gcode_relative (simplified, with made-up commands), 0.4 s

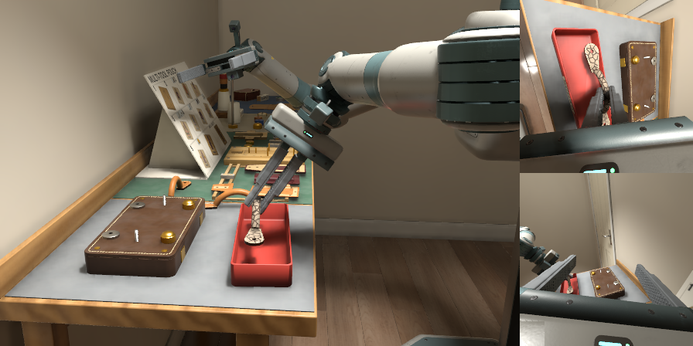R 710 -15 283, 24 97 -7, 93 -25 -26, 128. L 555 330 90, 55 9 -83, 83 6 56, 13. Base. Camera 456 1162 398, 11 -95 -29, -99 -11 0

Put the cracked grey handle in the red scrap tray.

T1 G91 G1 X0.4 Y-0.1 Z-0.3
T2 G91 G1 X0.0 Y0.0 Z0.0 A0.0 B0.0 C0.0 S0.0
